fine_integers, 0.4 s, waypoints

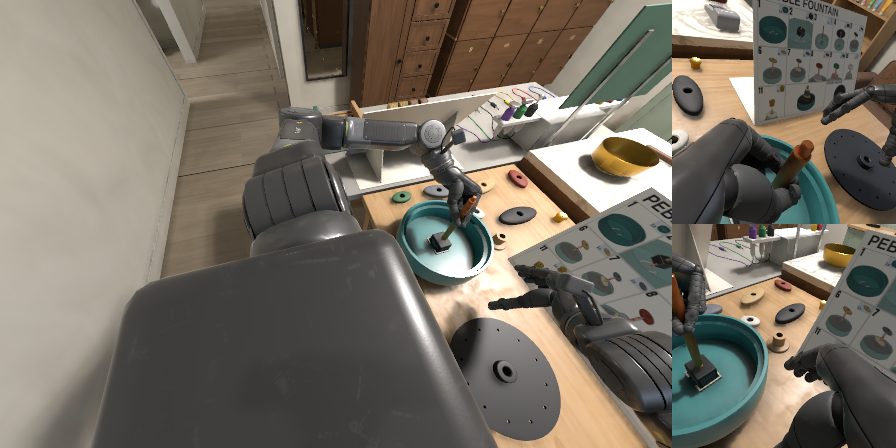R 402 120 137, -19 43 -88, 91 42 0, 96, tips 15 -12 123, 21 106 124, 4 106 125, -13 107 122, -28 104 102. L 386 288 149, -31 -75 -58, -95 28 14, 0, tips 17 -39 124, 21 -49 125, 6 -45 63, -10 -43 56, -22 -42 51. Base. Head 75 56. Camera 10 71 606, 14 53 -83, 96 -26 0
40219,12008,13695,-14596,-22824,-3673,9600,1496,-1206,12306,2110,10566,12423,395,10634,12532,-1254,10670,12162,-2815,10437,10222,38589,28818,14893,14092,-17576,5594,0,1742,-3861,12411,2085,-4892,12506,613,-4531,6286,-1026,-4283,5586,-2237,-4185,5117,0,0,0,13052,9834

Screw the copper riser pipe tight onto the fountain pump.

40217,12016,13695,-14595,-22826,-3676,9600,1492,-1200,12307,2112,10562,12425,393,10631,12533,-1256,10666,12164,-2816,10434,10224,38639,28815,14242,14098,-17575,5585,0,2027,-5076,12003,1949,-3769,11990,614,-4533,6277,-1041,-4306,5625,-2198,-4191,5126,-1,0,-3,13051,9833
